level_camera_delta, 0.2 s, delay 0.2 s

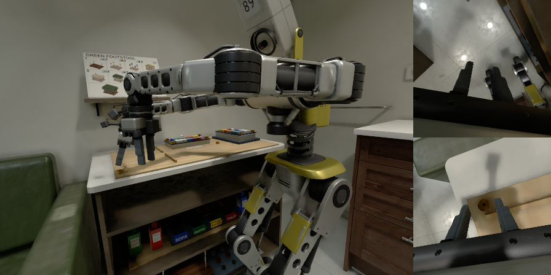R -366 211 719, -31 94 -14, -42 0 91, 43. L -183 149 519, 1 100 0, 37 0 93, 31. Base. Camera 1075, -1 18 98, 100 4 0

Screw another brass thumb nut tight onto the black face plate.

R500507500500500501500 L500500500500500500500 B500500500
